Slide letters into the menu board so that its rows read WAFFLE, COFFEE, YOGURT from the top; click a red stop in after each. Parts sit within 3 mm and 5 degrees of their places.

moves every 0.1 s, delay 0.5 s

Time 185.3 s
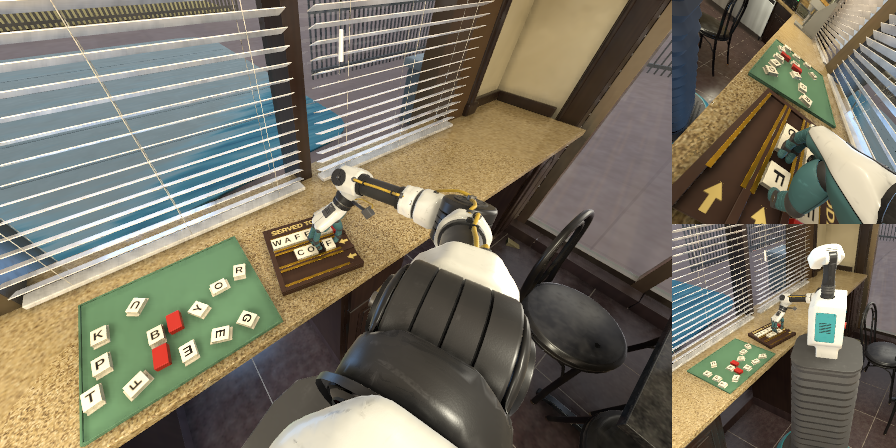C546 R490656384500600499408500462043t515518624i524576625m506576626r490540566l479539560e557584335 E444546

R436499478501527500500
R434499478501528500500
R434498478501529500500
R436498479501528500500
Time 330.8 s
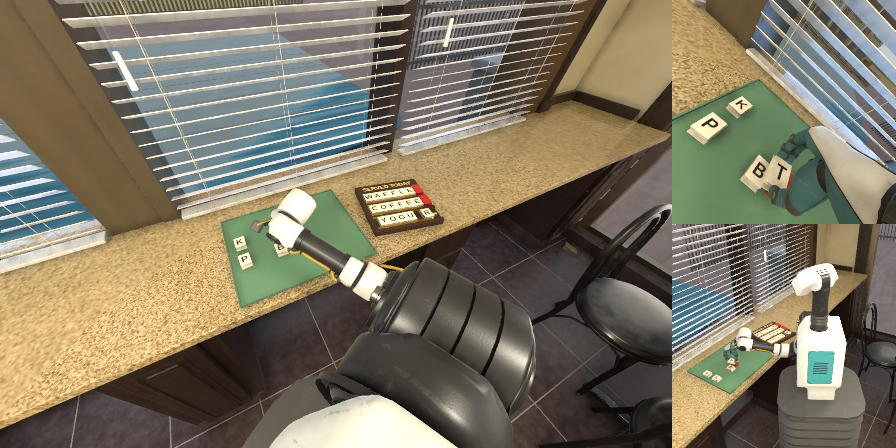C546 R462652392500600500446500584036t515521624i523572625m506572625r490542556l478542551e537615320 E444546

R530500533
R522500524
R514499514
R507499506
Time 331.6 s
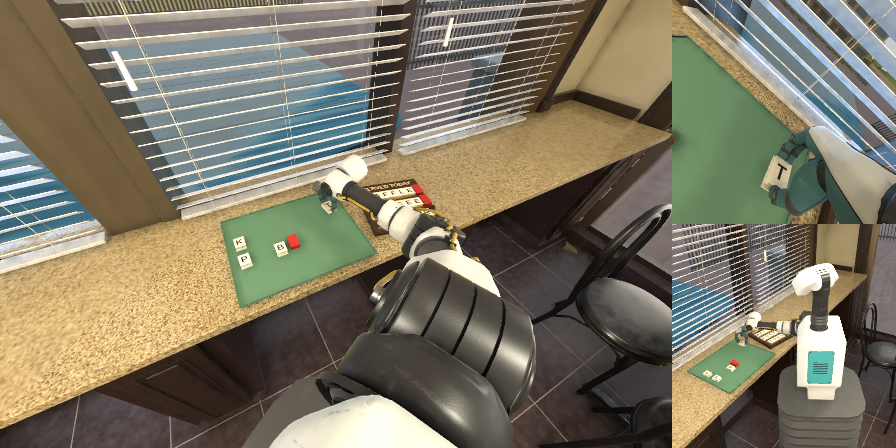C546 R493653425500600500447500584036t515521624i523572625m506572625r490542556l478542551e544598334 E444546

B498496493
B494490482
R501498500500499500500 B489483469
B485478458
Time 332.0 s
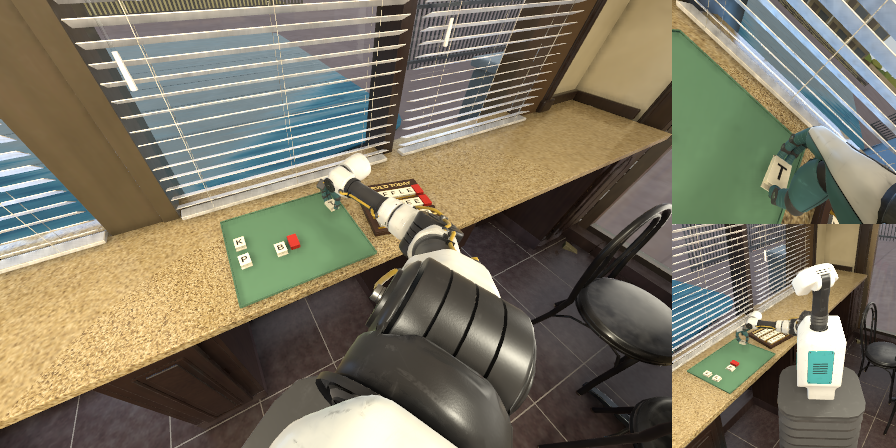C546 R494653426500600500447500585036t515521624i523572625m506572625r490542556l478542551e543598334 E444546

R504498499 B482473450
B480470445
B480470444
B481472446
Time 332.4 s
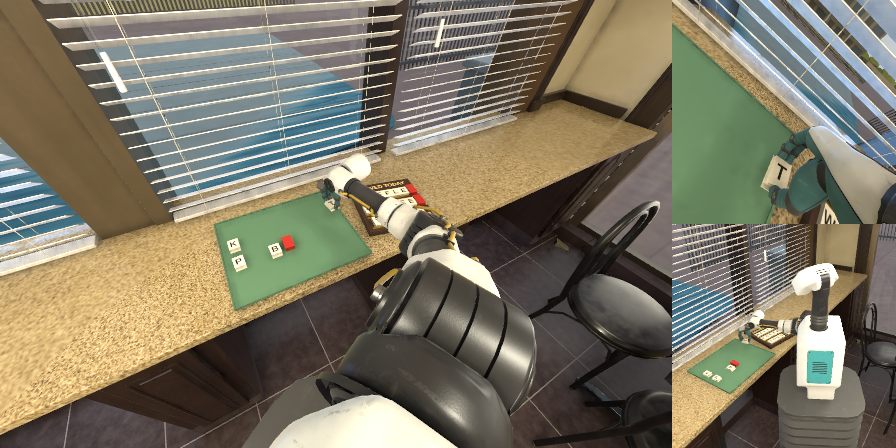C546 R495653427501600500446500584036t515521624i523572625m506572625r490542556l478542551e545598334 E444546

B483474450
B485478458
B490484470
B494491483
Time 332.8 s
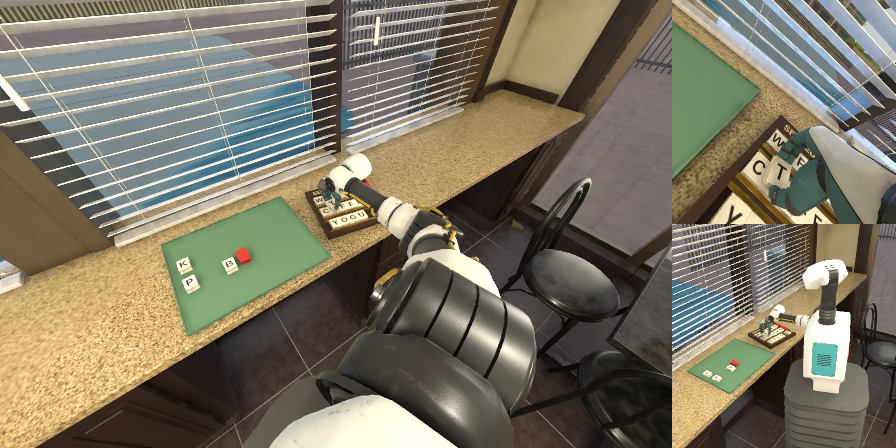C546 R494653426500600500446500584036t515521624i523572625m506572625r490542556l478542551e543598333 E444546

hold
hold
hold
hold
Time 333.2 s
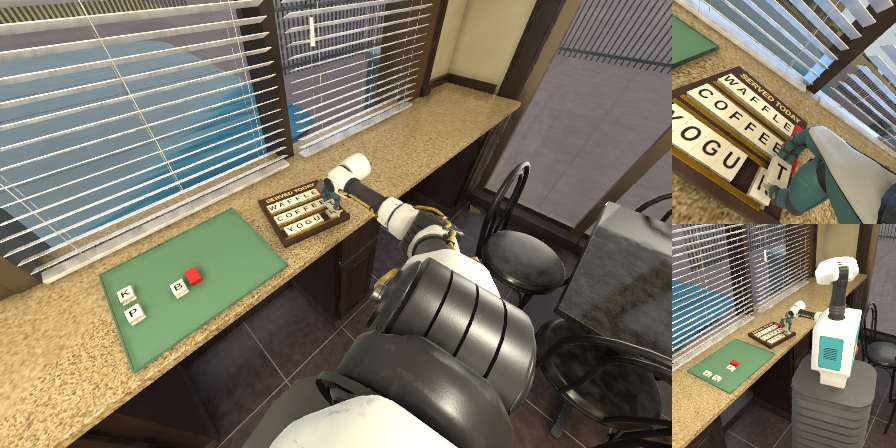C546 R493653426500600500446500584036t515521624i523572625m506572625r490542556l478542551e542598333 E444546

hold
hold
hold
hold
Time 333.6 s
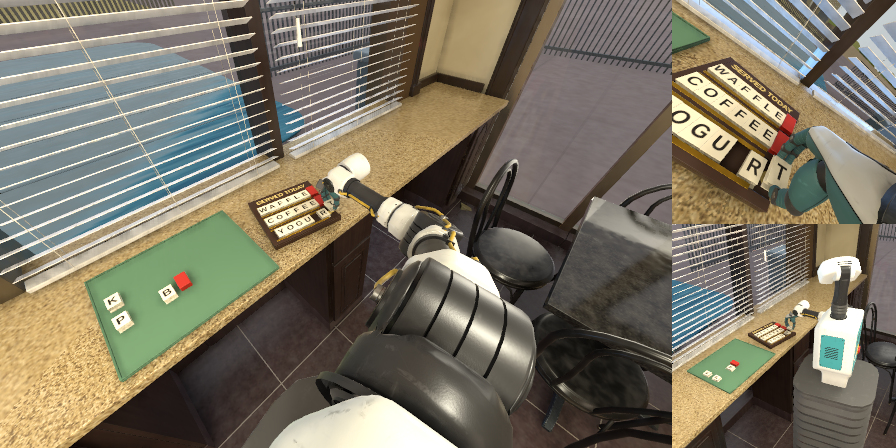C546 R494653426500600500446500584036t515521624i523572625m506572625r490542556l478542551e544598334 E444546

hold
R500500498
R501502497
R502505496501501500500
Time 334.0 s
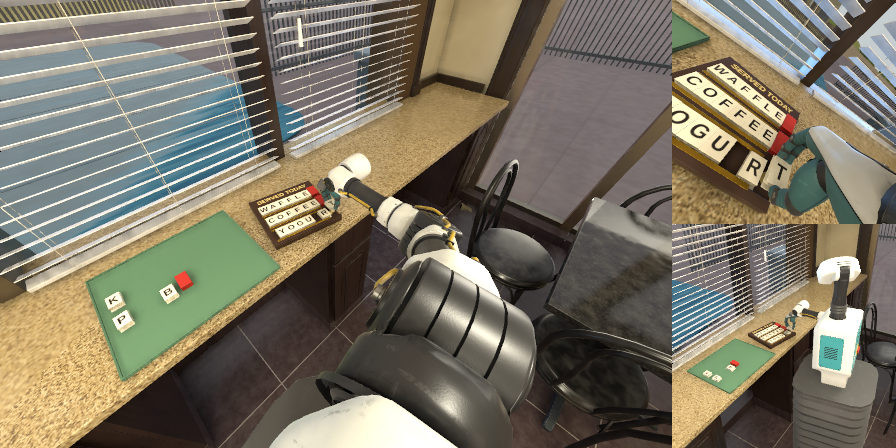C546 R494653426500600500446500584036t515521624i523572625m506572625r490542556l478542551e543598334 E444546

R503505496
R502505497
R500503498
hold
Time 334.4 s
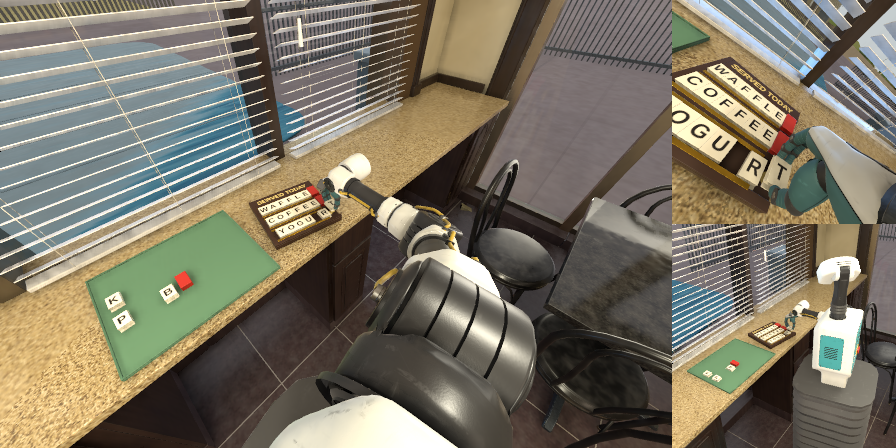C546 R494654426500600500446500584036t515521624i523572625m506572625r490542556l478542551e543598334 E444546

R499499499
hold
hold
R500498498
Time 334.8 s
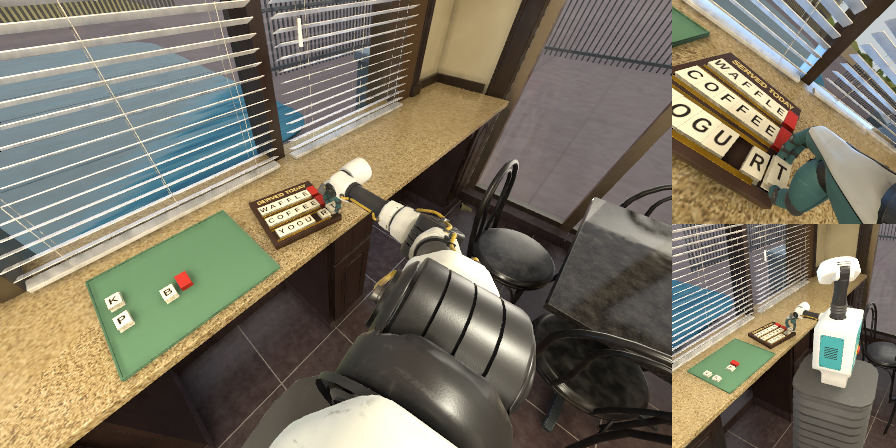C546 R495656425500600501447500584036t515521624i523572625m506572625r490542556l478542551e544599333 E444546

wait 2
R500498499
R501499499
R501501499
R500503498
R499503498
R499502498
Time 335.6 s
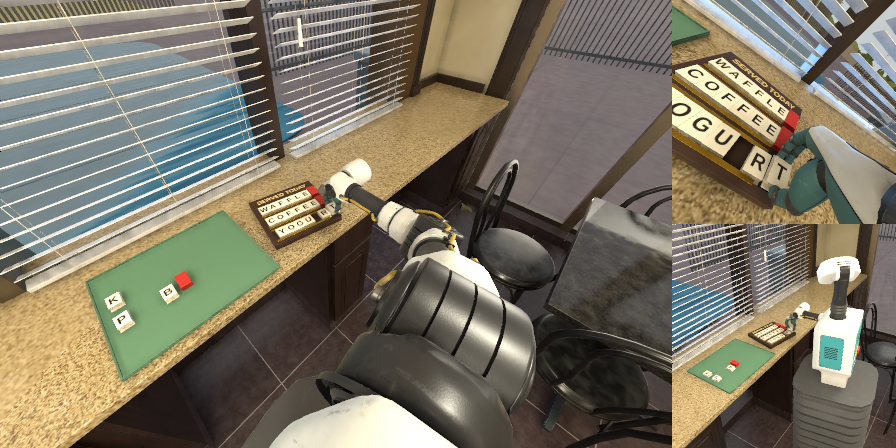C546 R495657426500600501447500584036t515521624i523572625m506572625r490542556l478542551e543599333 E444546

R500501499501501500500
hold
hold
R500499498500500500500
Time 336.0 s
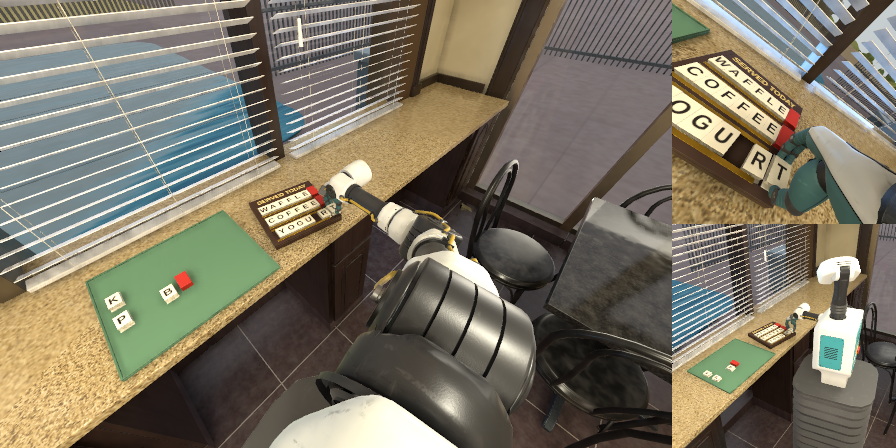C546 R495658426500600501447500585036t515521624i523572625m506572625r490542556l478542551e543600332 E444546

hold
Rt501513497i500493498m500493498r500501500
R500499499t500504500i500498500m500498500r500501500
Rt500499500i500501500m500501500r500499500
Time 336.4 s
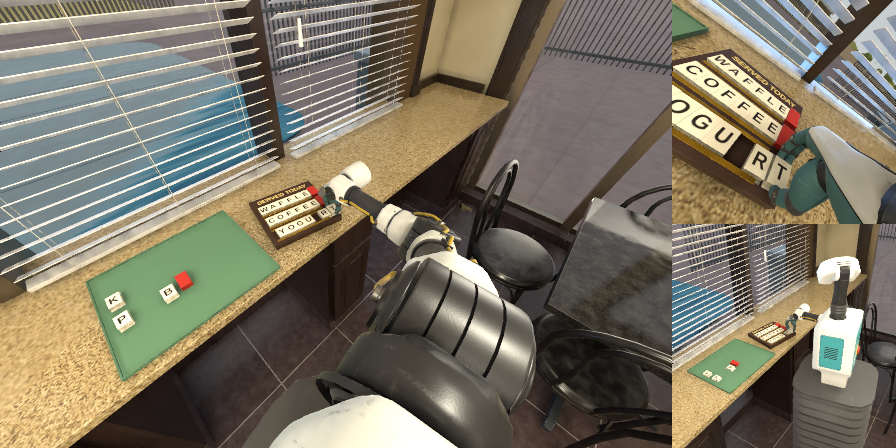C546 R495659426500600501447499585036t515521624i523572625m506572625r490542556l478542551e543600332 E444546

Rt500497500i499503500m500503500r500499500
Rt500496500i500504500m500504500
Rm500503500
Ri500501500
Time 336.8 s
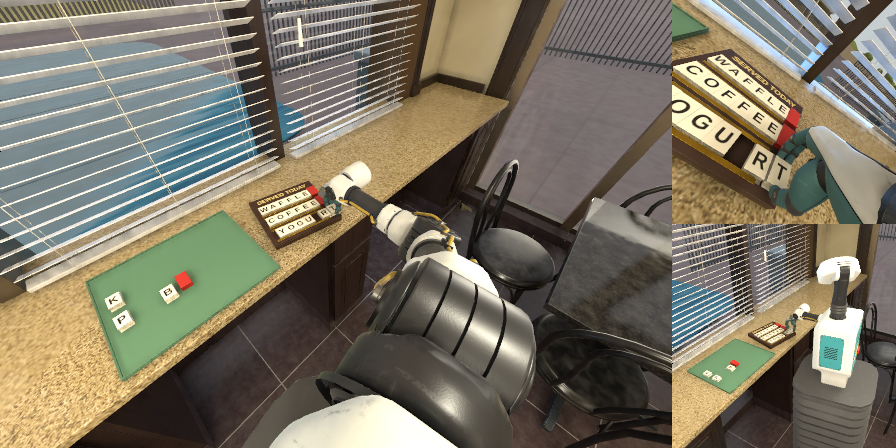C546 R495659426500600501447499585037t515521624i524573625m506573626r490543556l478542551e543600332 E444546

Rt500497500m500503500
hold
Rt500497500m500503500
R499498499
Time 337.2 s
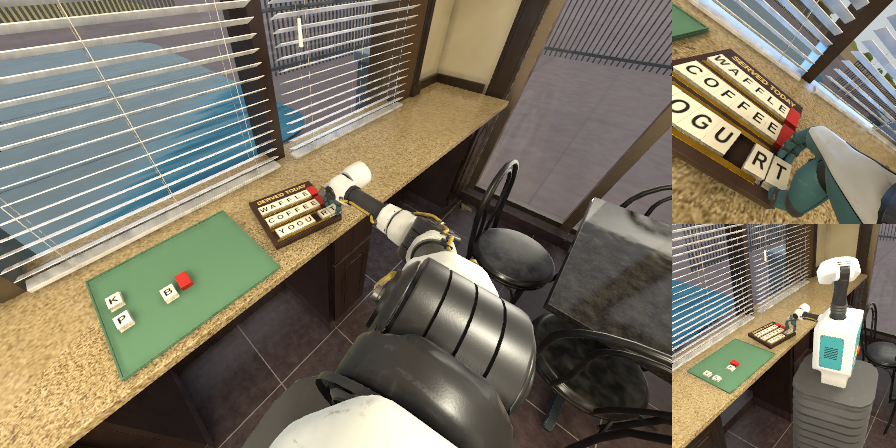C546 R495659426500600501447499585042t515519624i524577626m506575626r490542556l478542551e543600332 E444546

R499492499m500503500
R499487499
R497484497t500501500r500500501l500500501
R494486494m500499500r500500503l500498504
R487489490500499500500r500499504l500499503
R480494485r500499507l501498505
R471497478500498500500r500499505l500500503
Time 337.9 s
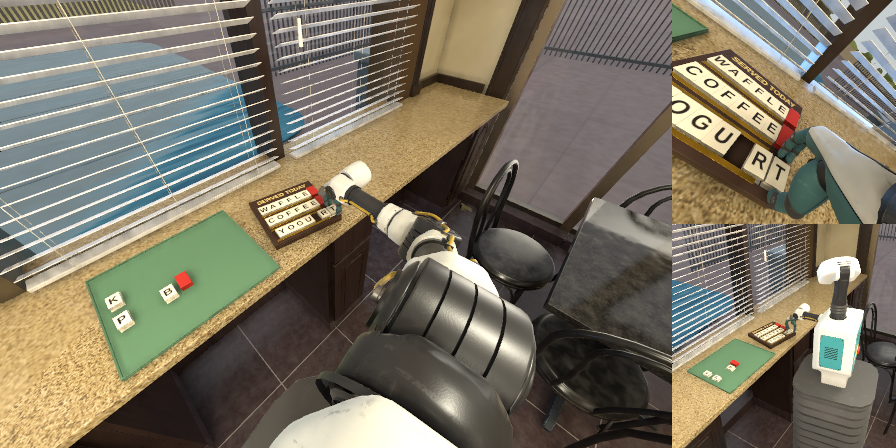C546 R495657426500600501447499585047t515516624i523577625m506578625r490542556l478542551e544599333 E444546

R463498473500498500500r500499504l500500503
R456498468500498500500r500500502l500500502
R451499465500498500500r500500502
R446499461500497500500
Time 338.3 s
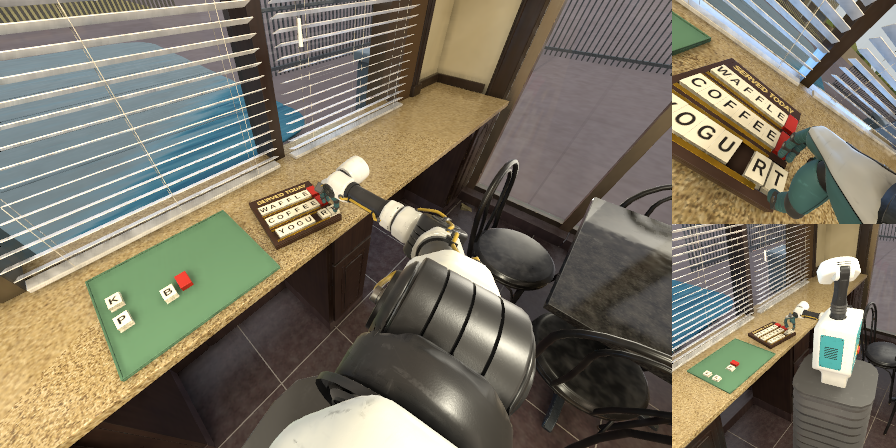C546 R491653423500600501447499585045t515517624i523577625m506577625r490541561l478540555e545599332 E444546

R441498458499497500500l501500501
R437498456499497500500
R435498455500497500500
R434499453500496500500l500499501
